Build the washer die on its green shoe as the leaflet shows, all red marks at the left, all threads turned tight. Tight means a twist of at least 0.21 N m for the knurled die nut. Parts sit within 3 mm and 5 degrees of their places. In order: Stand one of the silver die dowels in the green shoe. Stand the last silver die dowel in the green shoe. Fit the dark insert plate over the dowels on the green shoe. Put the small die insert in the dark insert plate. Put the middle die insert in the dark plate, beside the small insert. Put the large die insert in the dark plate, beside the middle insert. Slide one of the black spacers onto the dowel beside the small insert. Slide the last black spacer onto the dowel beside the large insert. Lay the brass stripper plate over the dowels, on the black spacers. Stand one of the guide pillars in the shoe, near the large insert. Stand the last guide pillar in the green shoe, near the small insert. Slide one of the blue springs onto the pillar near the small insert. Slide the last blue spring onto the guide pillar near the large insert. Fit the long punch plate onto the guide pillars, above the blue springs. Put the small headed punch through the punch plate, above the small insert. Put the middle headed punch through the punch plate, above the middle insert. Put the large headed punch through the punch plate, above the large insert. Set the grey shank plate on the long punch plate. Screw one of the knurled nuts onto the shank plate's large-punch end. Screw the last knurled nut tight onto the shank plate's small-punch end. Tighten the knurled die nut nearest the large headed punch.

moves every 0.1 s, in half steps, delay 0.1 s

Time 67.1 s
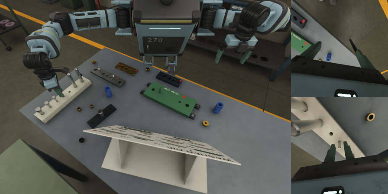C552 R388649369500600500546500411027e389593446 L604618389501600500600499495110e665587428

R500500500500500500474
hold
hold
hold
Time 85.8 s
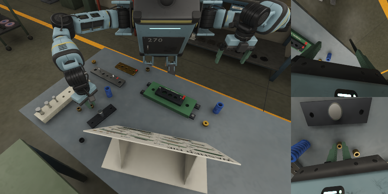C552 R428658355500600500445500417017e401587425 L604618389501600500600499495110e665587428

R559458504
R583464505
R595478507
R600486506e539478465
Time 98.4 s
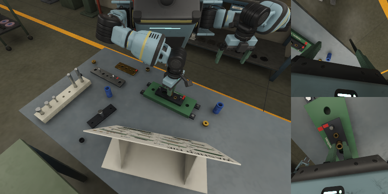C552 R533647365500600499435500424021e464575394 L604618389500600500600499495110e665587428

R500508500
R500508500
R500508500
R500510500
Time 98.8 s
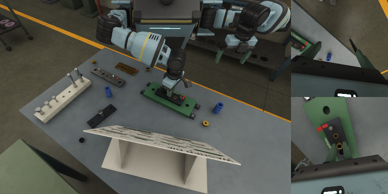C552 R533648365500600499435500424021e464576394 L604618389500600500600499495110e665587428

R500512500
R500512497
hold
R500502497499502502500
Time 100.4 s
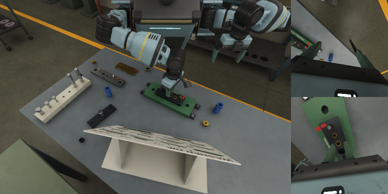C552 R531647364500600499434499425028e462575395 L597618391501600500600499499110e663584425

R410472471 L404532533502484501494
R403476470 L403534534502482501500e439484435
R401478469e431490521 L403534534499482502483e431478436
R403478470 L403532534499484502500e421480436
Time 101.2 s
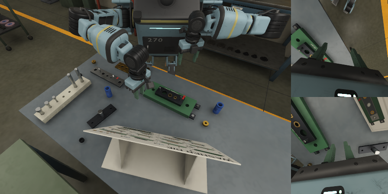C552 R493636353500600499434499425028e433572403 L558631406501600500597499523075e631577398

R405480472 L405534534499484502485
R413484471 L403534534499484502500
R426488476 L403532534502484501496
R443494482 L404534536502482501500e385504489
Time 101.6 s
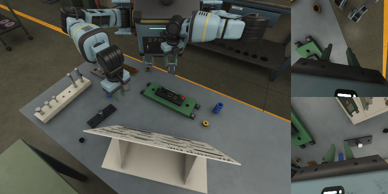C552 R469631346500600499434500425028e424573408 L534640415501600499593499536046e606576389

R459500487 L405534534499482502500e385504499
R479506494 L414532530499484502500e399512503
R494508498 L425530526500488503500e417516507
R501508498 L444526519500490503500e438510509
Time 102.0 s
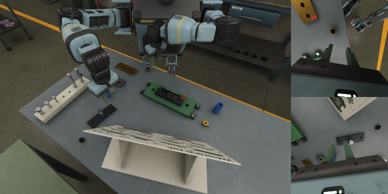C552 R460630344500600499433500425028e421574410 L514647422502600499588499548042e581578389

L463520511500494500500e458508507
L479516506
L493512502
L500506500
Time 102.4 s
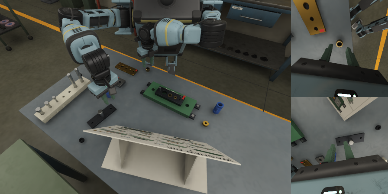C552 R460631344500600499433499425028e421575410 L505652426502600499585499552042e570580390

L501502498
hold
hold
hold
L500508500
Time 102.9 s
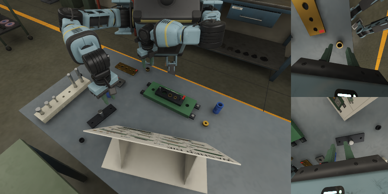C552 R460631344500600499433499425028e421575410 L505653426501600499585499552042e570581390

L500516500502498501500
L500522500
L500524500
L500522500
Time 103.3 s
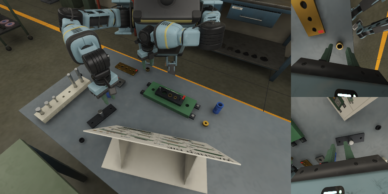C552 R460631344500600499433499425028e421575410 L505656425501600500585500553042e570583390

L500516500
L500510500
L500506500
hold
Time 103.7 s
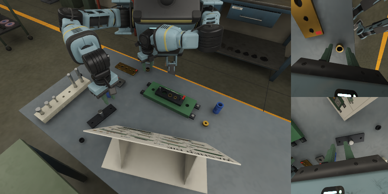C552 R460631344500600499433499425028e421575410 L505660426501600500585500553042e570585389

hold
L500500500500500500460
L500500500500500500460
L500500500500500500460
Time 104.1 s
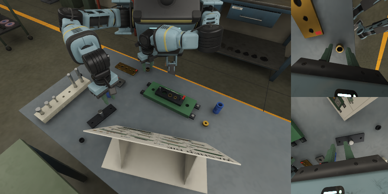C552 R460631344500600499433499425028e421575410 L505660425501600500585500553041e570585389

hold
L500498500
L500490500
L503478497
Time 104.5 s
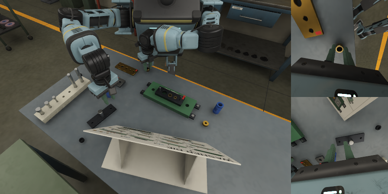C552 R460631344500600499433499425028e421575410 L505660425501600500585500553024e570585389

L508454483
L515436463
R500500500 L526440439500498500500
L535456418
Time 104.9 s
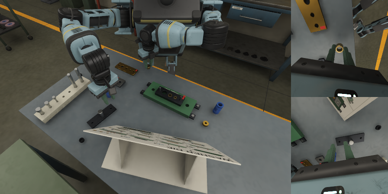C552 R460631344500600499433499425028e421575410 L507651422500600500585500553024e575581389

L539470408500498500500
L540478403e564492498
L540480403498496499500e557494500
L538480405e548500501
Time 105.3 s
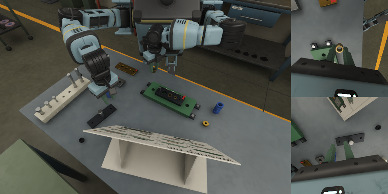C552 R460631344500600499433499425028e420575410 L515643402500600500584500554024e590579388

L540482403500498500500e546504501
L539486408500498500500
L534500417
L528518430498498499500
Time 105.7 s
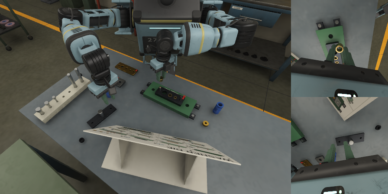C552 R460631344500600499433499425028e420575410 L523639381500600500583499556024e600579388

L517530457
L508534481499498502500
L502526494
L501514498
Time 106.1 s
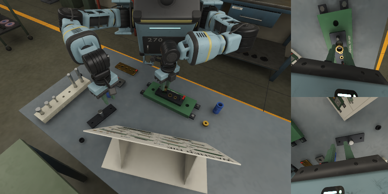C552 R460632344500600499433499425028e420575410 L527645371501600500582500557024e602584387

L500506500
hold
hold
hold
L497506500
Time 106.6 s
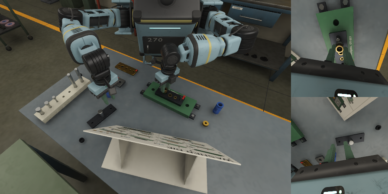C552 R460631344500600499433499425028e420575410 L528647370500600500582500557024e603585387

L497510500500500497500
L497510500
L500510500
L500510500
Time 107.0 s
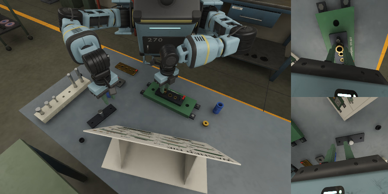C552 R460631344500600499433499425028e420575410 L527648370501600500582499557024e601586386

L500510500
L500510500
L500512500
L498512499
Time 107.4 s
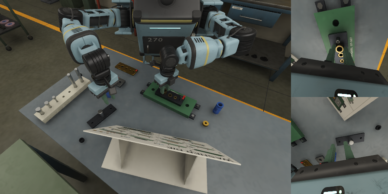C552 R460631344500600499433499425028e421575410 L527650371501600499582499557024e601587386

L498508499
hold
hold
hold
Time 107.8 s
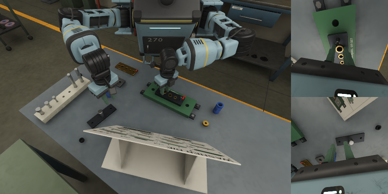C552 R460631344500600499433499425028e420575410 L527652371502600500582499557024e601588386

L497502500500500500510
L497502500500500500507
hold
hold
R500494503 L500498500
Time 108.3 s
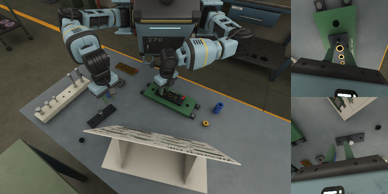C552 R460631344500600499433499425028e420575410 L527652371502600500582499557031e601588386

R499484504 L500492500
R499474517 L500474500
R498468537 L503452500
R498466550500502500500 L503438500e504462508
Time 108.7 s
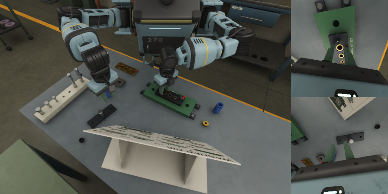C552 R460628345500600499433499425028e419573411 L527649370501600500582499557031e601587386

R498468553 L503432500
R499480546 L503442500
R499496533 L503462500
R499504517e494492511 L501484498
